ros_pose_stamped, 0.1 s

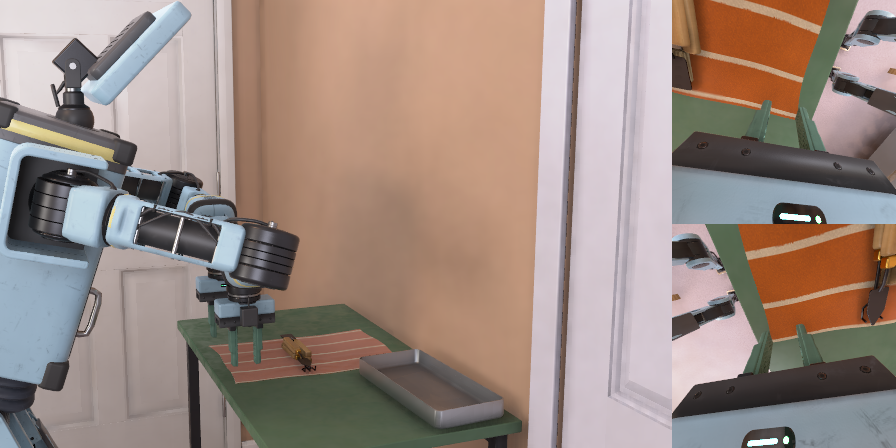R 373 -98 41, 0 0 -100, 100 0 0, 35. L 372 98 43, 0 -1 -100, -100 1 0, 35. Base. Camera 1 -1653 579, 34 93 -17, 94 -34 0
right_pose: {position: {x: 0.3729, y: -0.0978, z: 0.0408}, orientation: {x: 0.706, y: 0.708, z: 0.001, w: 0.002}}
right_gripper: {position: 0.0347}
left_pose: {position: {x: 0.3721, y: 0.0980, z: 0.0426}, orientation: {x: 0.704, y: -0.710, z: 0.003, w: 0.003}}
left_gripper: {position: 0.0354}
base: {forward: 0.0000, left: 0.0000, turn_left: 0.000}

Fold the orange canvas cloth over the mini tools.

right_pose: {position: {x: 0.3719, y: -0.0978, z: 0.0338}, orientation: {x: 0.706, y: 0.708, z: 0.001, w: 0.002}}
left_pose: {position: {x: 0.3721, y: 0.0980, z: 0.0346}, orientation: {x: 0.704, y: -0.710, z: 0.003, w: 0.003}}
base: {forward: 0.0001, left: 0.0000, turn_left: 0.000}
